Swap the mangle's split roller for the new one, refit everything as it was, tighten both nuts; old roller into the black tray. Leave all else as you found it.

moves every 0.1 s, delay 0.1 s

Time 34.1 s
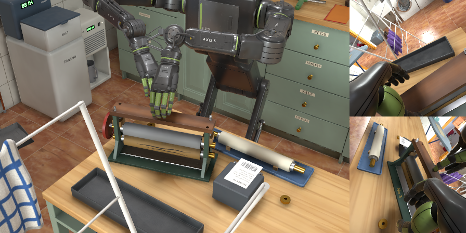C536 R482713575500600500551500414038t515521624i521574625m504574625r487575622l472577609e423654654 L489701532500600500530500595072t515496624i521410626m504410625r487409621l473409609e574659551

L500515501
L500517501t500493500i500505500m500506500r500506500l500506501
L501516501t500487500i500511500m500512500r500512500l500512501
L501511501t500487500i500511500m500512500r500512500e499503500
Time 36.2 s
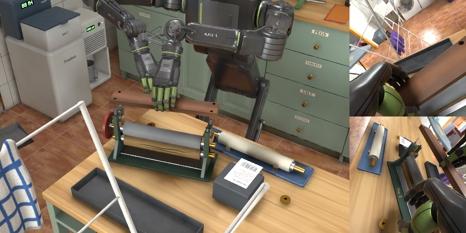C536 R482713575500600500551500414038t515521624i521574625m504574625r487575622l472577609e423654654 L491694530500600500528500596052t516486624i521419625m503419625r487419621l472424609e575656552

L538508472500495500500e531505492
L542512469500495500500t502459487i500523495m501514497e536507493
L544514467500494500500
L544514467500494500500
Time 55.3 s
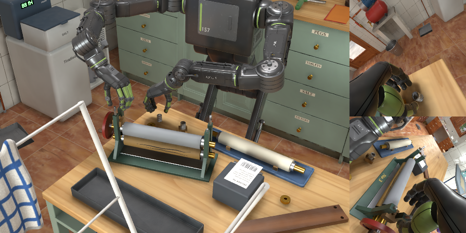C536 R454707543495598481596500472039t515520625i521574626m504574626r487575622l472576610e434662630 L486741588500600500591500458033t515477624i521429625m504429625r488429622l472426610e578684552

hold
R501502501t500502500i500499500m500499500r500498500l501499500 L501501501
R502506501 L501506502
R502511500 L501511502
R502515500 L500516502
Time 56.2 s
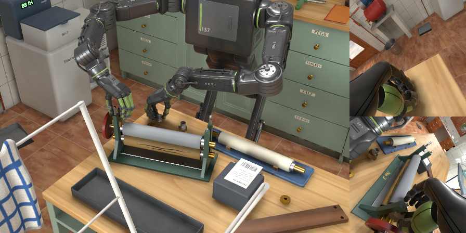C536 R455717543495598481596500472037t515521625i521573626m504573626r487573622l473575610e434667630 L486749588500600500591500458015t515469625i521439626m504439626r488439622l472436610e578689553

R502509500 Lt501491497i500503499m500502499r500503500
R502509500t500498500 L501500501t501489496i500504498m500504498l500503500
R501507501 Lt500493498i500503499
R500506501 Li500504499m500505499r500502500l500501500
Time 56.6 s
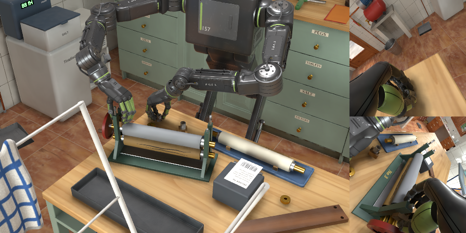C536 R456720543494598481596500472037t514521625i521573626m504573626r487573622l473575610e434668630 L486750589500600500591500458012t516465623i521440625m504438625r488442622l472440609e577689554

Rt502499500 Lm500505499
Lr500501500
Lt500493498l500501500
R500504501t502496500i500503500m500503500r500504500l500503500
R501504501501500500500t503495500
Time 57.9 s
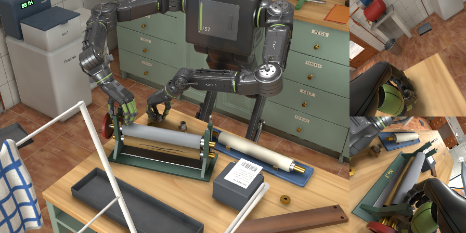C536 R457721542491598482596503472039t515517624i521571626m504569626r487571622l473574610e435668629 L486750588500600500591500458012t516466624i521441625m504438626r488444622l473442609e578689554

Ri500489499m500491499r500490500l500491500
Rt501512499i500497499m500501499r500497500
Rt502522495i500495497m500501498
R500502501t503530492i500491495m501498497
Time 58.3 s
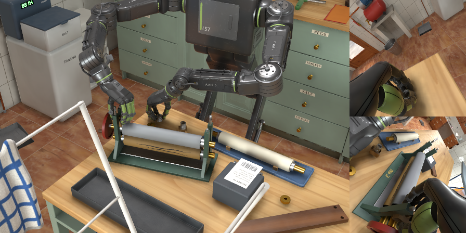C536 R456721543491598482596503471028t514521624i521563625m504564624r487562622l473565610e434668629 L486750588500600500591500458012t516466624i521441625m504438626r488444622l473442609e578689554

Rt503526493i499489496m501495498
Rt503526493i499485495m501491498r500497500l500497500 Lt499493498m501505498
Ri499484495m500491498
hold
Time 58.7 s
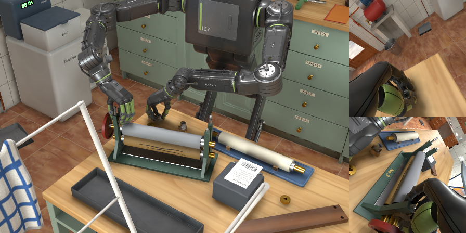C536 R456721543491598482596503471027t514522624i521563624m505564624r487561622l473563610e434668629 L486750588500600500591500458012t515466624i521441625m504438626r488444622l473442609e578689554

Rt503527492
R502499501 L501494500
R501496501 L501486500
R501491501 L503474499
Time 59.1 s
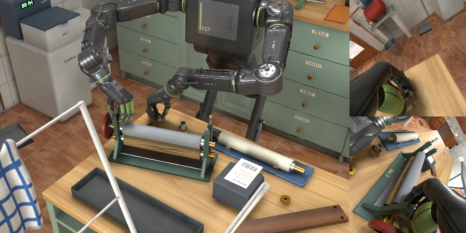C536 R456721543492598482596503472027t514522624i520563625m504564625r487560622l473562610e434668629 L486747588500600500591500458012t515466624i521441625m505438626r488444622l473442609e578688553

R501484501 L506464498
R502478501 L512456495
R502475501 L519454491501500500500e518474491
R502474501 L528458486
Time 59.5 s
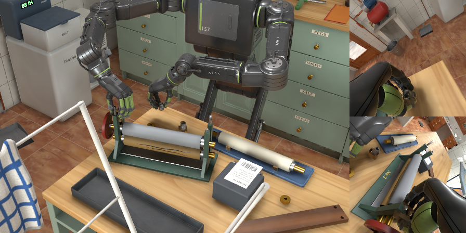C536 R456714543492598482596503472027t514522624i520563625m504564625r487560622l473562610e434666629 L489733586500600500591500458012t515466624i521441625m505438626r488444622l473442609e581682551

R502473500e503485497 L534463483t500490498i499504499m500506498
R502471500 L537467481t500489497i499505498m500507497
R501469501 L538468480t501488496
R502467503 L539469480i500505498
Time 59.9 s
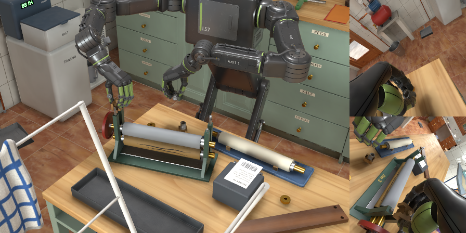C536 R456701543492598482596503472027t514522624i520564625m504564625r487560622l473562610e435658629 L506716578499600500591501458011t515466624i521441624m504438625r488444622l473442609e600671548

R505469506 L538469481
R510483513 L538469480t500489497
R514501520e489499518 L538470480e536487507
R518518527e485504524 L535472482e532488508
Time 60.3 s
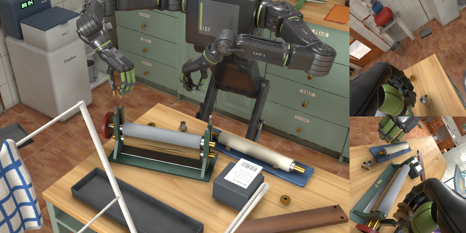C536 R459694547491598482596503472027t514522624i520564625m504564625r487560622l473562610e432655634 L522703569499600500591500458011t515466624i521441624m504438625r488444622l473442609e617666550

R522528533 L530475485e527491508
R525533535e485512528 L521482489501500499500
R525534535 L513489493
R525531535 L506494497t500491497i499504499
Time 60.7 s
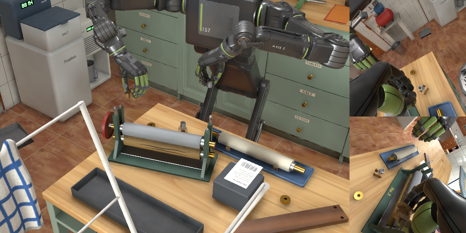C536 R468706560491598482596503472027t514522624i520564625m504564625r487560622l473562610e427659643 L531695564500600500591500458011t515466624i521441624m504438625r488444622l473442609e625663553

R525536536 Lt500493498i499502500m500506498
R525533535500500500500 L500499501
R525533535e495507516 Li500503499
R525533535
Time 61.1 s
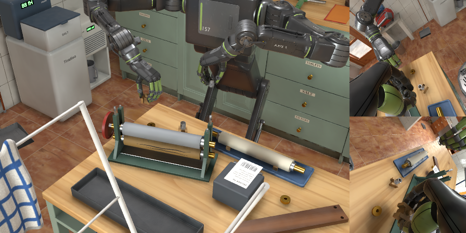C536 R480723577491598482596503471027t514522624i520564625m504564625r487560622l473562610e422664654 L532695564500600500591500458012t515466624i520441625m504439626r488444622l473442609e626663553

R524535533
R518536525
R511536516
R505528508
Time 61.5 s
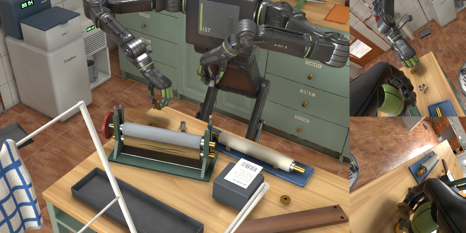C536 R487736588492598482596503472027t514522624i520564625m504564625r487560622l473562610e422668657 L532694564500600500591500458012t515466624i521441625m504439626r488444622l473442609e626663553

R502518503
R501508501
L501499501
hold
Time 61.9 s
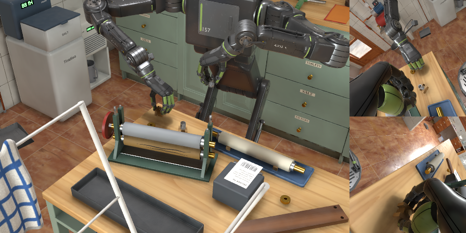C536 R488744589492598482596503472027t514522624i520564625m504564625r487560622l473562610e422672656 L532695564500600500591500458012t515466624i521441625m504439626r488444622l473442609e626663553

hold
hold
hold
R499499501
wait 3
R500502500499499500500
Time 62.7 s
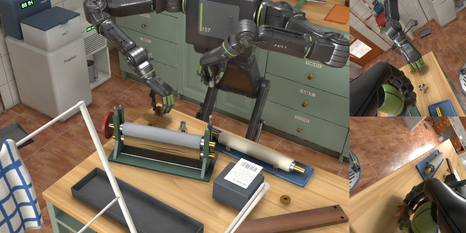C536 R488744589492598482596503472027t514522624i520564625m504564625r487560622l473562610e422672656 L532695564500600500591500458012t515466624i521441625m504439626r488444622l473442609e626663553

R500506500499499499500
R500509501499499498500
R500510502499499498500
R500509501499499498500e501503499
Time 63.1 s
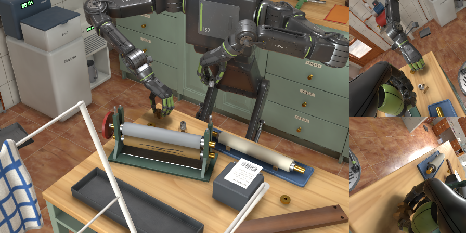C536 R488747589494598480596500473027t514522624i520564625m504564625r487560622l473562610e422675657 L532695564500600500591500458012t515466624i521441625m504439626r488444622l473442609e626663553

R500508501t502520495i500488496m500493497
R500504500499499499500t501507499i500496499m500498499
Rt500499500i500501500m500501500r500501500l500501500
R500500501500500500500t500497500i500503500m500503500r500504500l500504500
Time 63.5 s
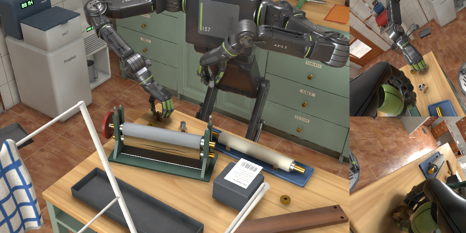C536 R488749589496598479597498474028t514521624i521564625m504564625r487560622l473562610e422675657 L532695564500600500591500458012t515466624i521441625m504439626r488444622l473442609e626662553

Rt500496500i500505500m500505500r500506500l500506500
Rt500494500i500511500m500511500r500511500l500511500
Rt501498500i500509500m500508500r500511500l500511500
Rt501500500i500505500r500509500l500509499
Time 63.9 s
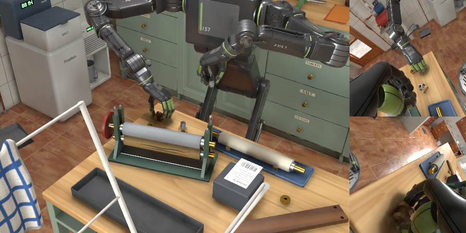C536 R488750589496598480597498474042t514516624i521573625m504573625r487569622l473571610e422675657 L532695564500600500591500458012t515466624i521441625m504439626r488444622l473442609e626662553

R501498501t501502500
hold
Rl500501500
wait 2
R500493501
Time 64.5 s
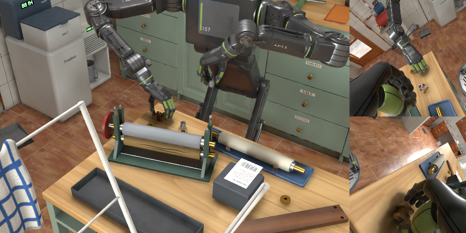C536 R488750589496598480597498474043t515518624i521575625m504575625r487575622l473578609e422675657 L532695564500600500591500458012t515466624i521441625m504439626r488444622l473442609e626662553

R501486501
R501477501
R501470500
R500465499501503500500
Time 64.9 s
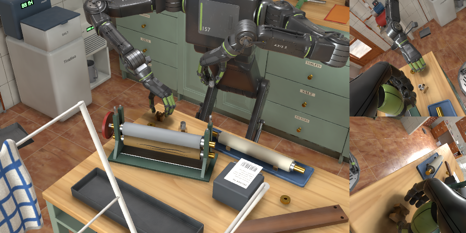C536 R488743589496598479597498474043t515518624i521575625m504575625r487576622l473578609e421672658 L532695564500600500591500458012t515466624i521441625m504439626r488444622l473442609e626662553

R499463497501507500500t500494500i500507500m500507500r500507500l500507500
R497468493502512499500e499483501
R496475489502516499500l500505500e501485497 L500499501
R494480484503518499500e501486494 L496502503
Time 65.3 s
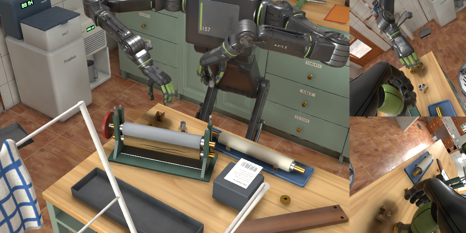C536 R487729586494598482592499462054t515513624i521581625m504581625r487582622l473584609e421665659 L532695564500600500591500458012t515466624i521441625m504439626r488444622l473442609e626662553

R491483480503518499500t500499500 L490505507
R489484477502518499500 L481510512499500501500
R489486477502518498500 L472516517
R489486477502517498500 L465520522
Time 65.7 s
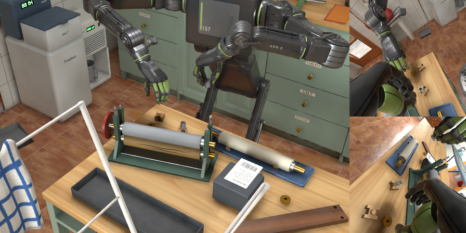C536 R483722577492599489579499438056t515512624i521582625m504582625r487582622l472585609e422661655 L526698567500600500591500458012t515466624i521441625m504439626r488444622l473442609e619664551

R488486477501517498500 L462522524499500500500
R488485476501518498500 L460523525498500501500t499491497i500504499m501507497
R489486476502518498500 L461522524t499489497
R490485477502518498500e506488486 L461522524499500501500i500505498
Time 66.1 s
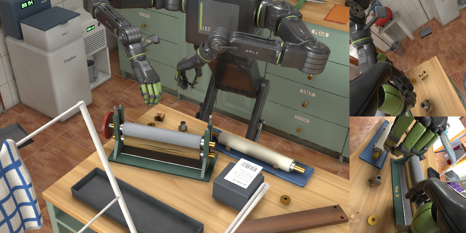C536 R478717568493600493562499422056t515512624i521582625m504582625r487582622l473585609e423659651 L511707575500600499591500458012t515466624i521441625m504439626r488444622l473442609e605666548

R489485477501518498500 L461523524499500501500
R489486476501518498500 L462525524498500501500i499504499
R489486476501518498500 L466527522t501488496i499503499e460511507
R489485476500517498500 L475530516499500501500e471513507
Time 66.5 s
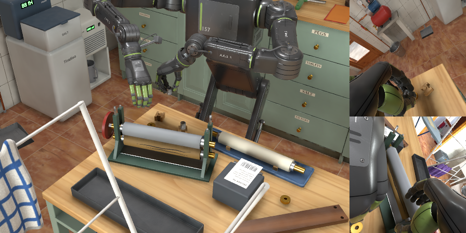C536 R473711556496600498536500407056t515512624i521582625m504582625r487582622l473585609e427654644 L492719587500600497591499458011t514466624i521442625m505439626r488444622l473442609e582672549

R489485477500517498500 L487530508499500501500
R490486477500517498500 L496524503
R491486477500516498500 L500515501t500491497i500503499
R493488482500510499500 L501507501t500494498i500502499m500507497
